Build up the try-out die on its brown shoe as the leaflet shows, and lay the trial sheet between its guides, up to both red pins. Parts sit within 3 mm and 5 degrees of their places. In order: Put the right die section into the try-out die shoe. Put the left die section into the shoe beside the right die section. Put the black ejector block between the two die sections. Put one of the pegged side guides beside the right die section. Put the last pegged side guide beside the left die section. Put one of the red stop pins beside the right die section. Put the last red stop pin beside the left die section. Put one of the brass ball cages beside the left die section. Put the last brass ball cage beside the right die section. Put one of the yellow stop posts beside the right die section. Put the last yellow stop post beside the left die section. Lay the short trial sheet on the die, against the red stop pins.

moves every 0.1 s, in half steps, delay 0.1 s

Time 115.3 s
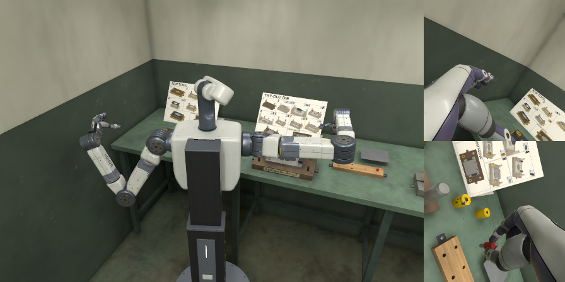C529 R663718637538592505488500599001t515535624i516559625m507545563r490543556l478542551e628672532 L367679623556523580574528439096t515512623i521394624m504394625r487393622l472396602e390752565

R394502533500490500500e506510513
R394500533502488501500
R394500533501488503500
R395506531499488502500
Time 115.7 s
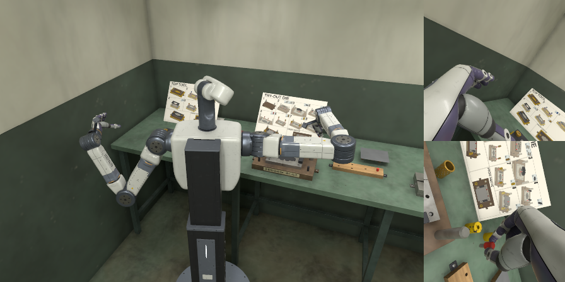C529 R638718644537592508479500598001t515535624i516559625m507545563r489543556l478542551e630674536 L367679623556524579574528439096t515512623i521394624m504394625r487393622l472396602e390751565

R400510532500488500500
R410530527500490500500
R428560522500492500500
R454584515
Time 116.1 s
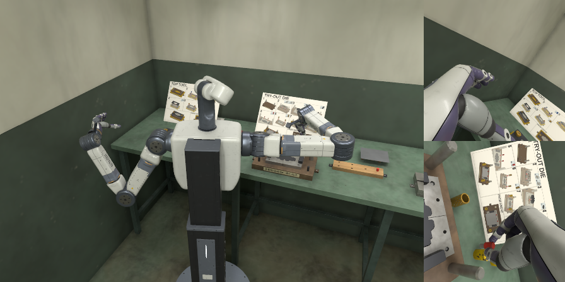C529 R617723650537592511472500596001t515535624i516559625m507545563r489543556l478542551e632676545 L367679623556523579574528439096t515512623i521394624m504394625r487393622l472396602e390751565

R478594507
R494586501501498503500
R501564498
R501538498
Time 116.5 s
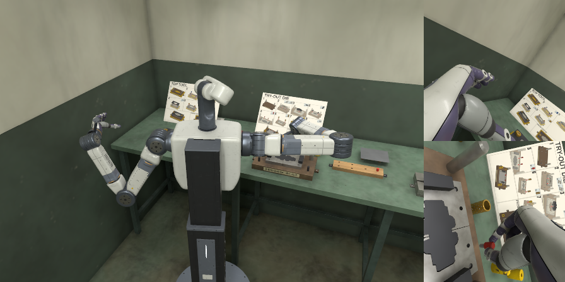C529 R613741652535593511470500595001t515535624i516559625m507545563r489543556l478542551e632677549 L367679623556524579574528439096t515512623i521394624m504394625r487393622l472396602e390751565

R498516499
hold
hold
hold
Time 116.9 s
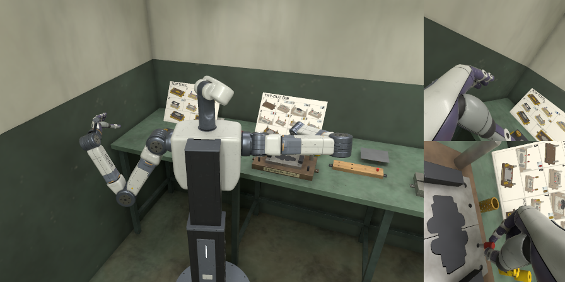C529 R613744652535593512470500595001t515535624i516559625m507545563r489543556l478542551e632678549 L367679623556523579574528439096t515512623i521394624m504394625r487393622l472396602e390751565

R502502501503500499500
R502506501504500498500
R502510501
R500512500
R500514500
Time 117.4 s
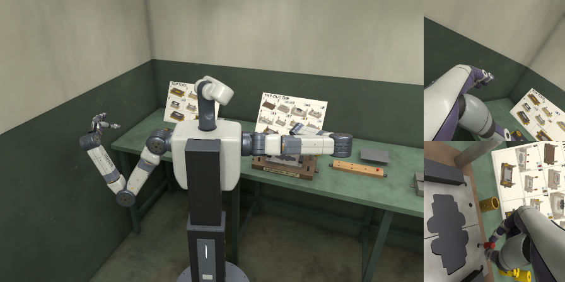C529 R613746652536592513470498595001t515535624i516559625m507545563r489543556l478542551e632678549 L367679623556523579574528439096t515512623i521394624m504394625r487393622l472396602e390751565

R500514500
R500514500
R500514500
R500510500
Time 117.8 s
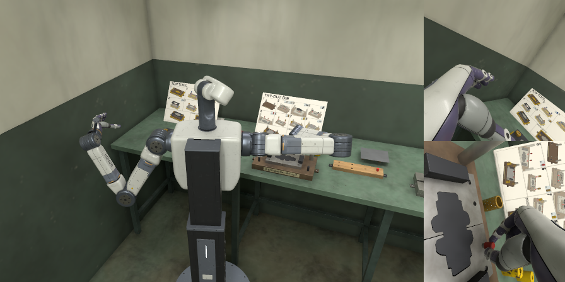C529 R613749652536592513470498595001t515535624i516559625m507545563r489543556l478542551e633678550 L367679623556523579574528439096t515512623i521394624m504394625r487393622l472396602e390751565

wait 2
Rt501505498i501494498
Rt500502500i500498500
Rt500499500i500501500
Rt500497500i500503500
Rt500495500i499505500
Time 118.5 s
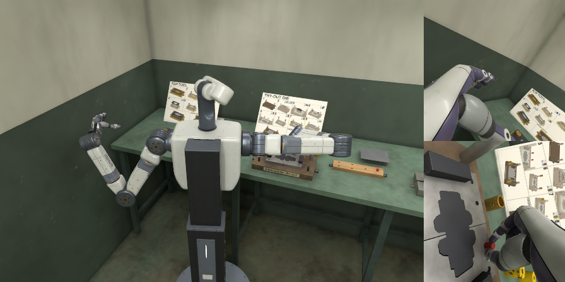C529 R613750652536592513470498595003t515534624i516560626m507545563r489543556l478542551e633678550 L367679623556523579574528439096t515512623i521394624m504394625r487393622l472396602e390751565

Rt500492500i499508500m500499505r500500503l500498504
Rm500499504r500499504l500499503
Rm500499507r500498507l501498506
Ri500501500r500499504l501499503
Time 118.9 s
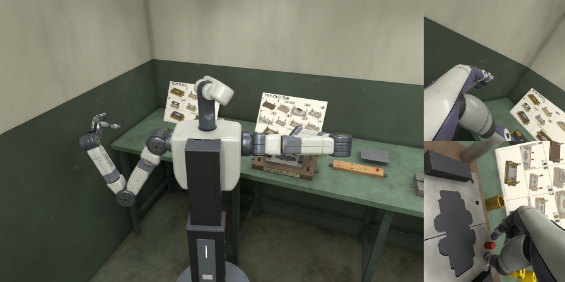C529 R613750652536592513470498595014t515526624i515568625m507544567r490542559l478541554e633678550 L367679623556523579574528439096t515512623i521394624m504394625r487393622l472396602e390752565

Rm499501504r500501503l500500503
Rm499500502r500500502l500500502
Rm500500502
Rm500500502r500500502
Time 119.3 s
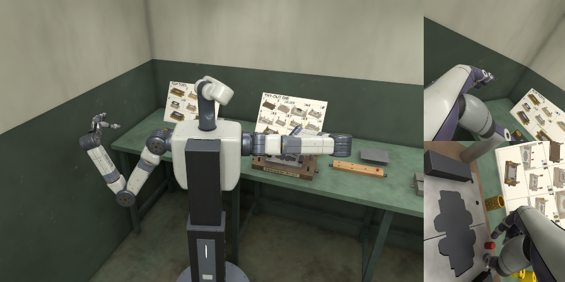C529 R613750652536592513470498595015t515526624i515569625m506543572r490541564l478539558e633678550 L367679623556523579574528439096t515512623i521394624m504394625r487393622l472396602e390751565

Rm500500502r500500502l501500501
Rm500500502
R500496500t500499500i500501500r500499501
R500480500l500500501
R500458500
R500430500
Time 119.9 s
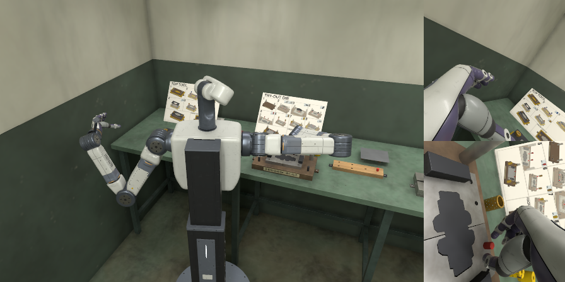C529 R613747652536592513470498595016t515525624i515570625m506543574r490540566l479539559e632678549 L367679623556524579574528439096t515512623i521394624m504394625r487393622l472396602e390751565

R504410498502502501500
R524408492500506500500e497492469
R552418484500510500500e493494464
R579444475500514500500
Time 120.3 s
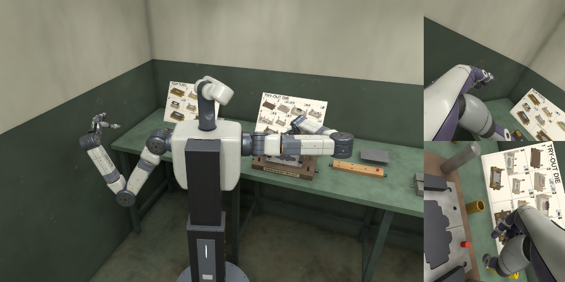C529 R617729651537592513472498596017t515525624i515570625m506543574r490540566l478539560e631676543 L367679623556523579574528439096t515512623i521394624m504394625r487393622l472396602e389752565

R596466470499518502500
R603480468499520502500
R605488469498520499500
R606496467498520499500
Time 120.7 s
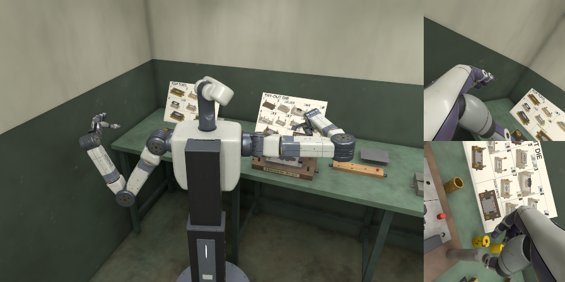C529 R634722645537593508483498599017t515525624i515570625m506543574r490540566l478539560e630673536 L367679623556523579574528439096t515512623i521394624m504394625r487393622l472396602e389752565

R606498467500520500500
R606500467500520500500e496500485
R606500467500520500500e498506492
R604500466498520499500
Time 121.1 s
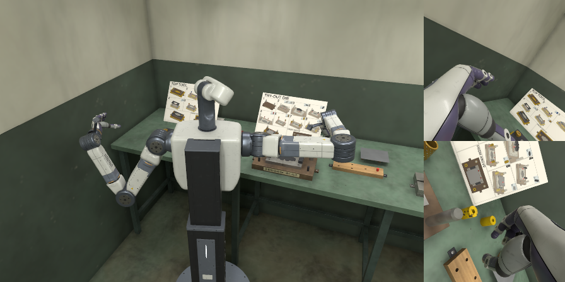C529 R659721637537593501500498600017t515525624i515570625m506543574r490540566l478539560e628672532 L367679623556523579574528439096t515512623i521394624m504394625r487393622l472396602e390752565

R606500467498520499500
R605500469498520499500
R605500469500520500500
R604504466500520500500
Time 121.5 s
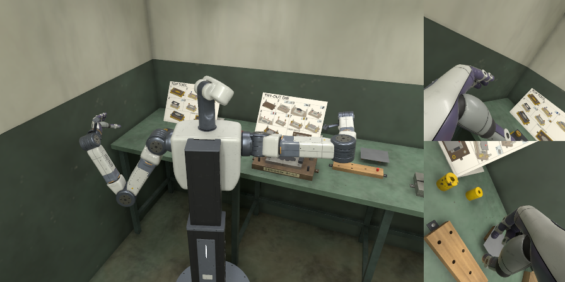C529 R679721631537593496513499599017t515525624i515570625m506543574r490540566l478539560e629672533 L367679623556523579574528439096t515512623i521394624m504394625r487393622l472396602e390752565

R604508466499520497500
R603518468499518497500
R599532470500518500500
R591550471500518500500
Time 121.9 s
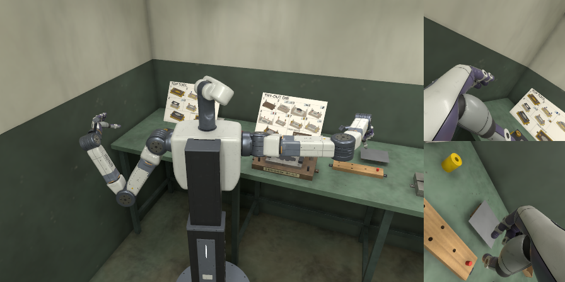C529 R704724623536593490528499596017t515525624i515570625m506543574r490540566l478539560e631675542 L367679623556523579574528439096t515512623i521394624m504394625r487393622l472396602e390752565

R579566478498516499500
R556582484499510497500
R535588490499506497500
R519574493
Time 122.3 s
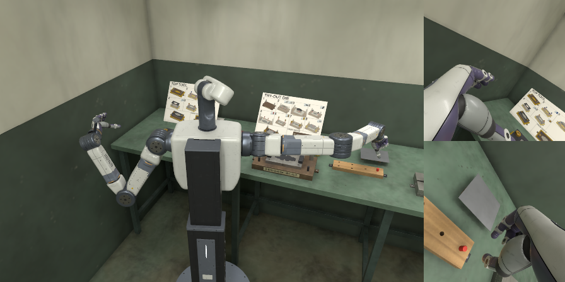C529 R718737619534593486537500593017t515525624i515570625m506543574r490540566l478539560e633679550 L367679623556523579574528439096t515512623i521394624m504394625r487393622l472396602e390751565

R507552497
R500526500
R500508500
hold
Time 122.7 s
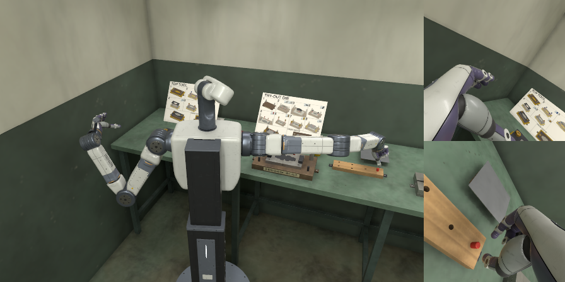C529 R721748618535593486538500592017t515525624i515570625m506543574r490540566l478539560e633681555 L367679623556524579574528439096t515512623i521394624m504394625r487393622l472396602e390751565

hold
R499520502500502500500i500499500
R499536502499502502500t501504500i501495499m500500499r500500499l500500499
R499544502t501502501i500497500m499500500r501500500l501500500
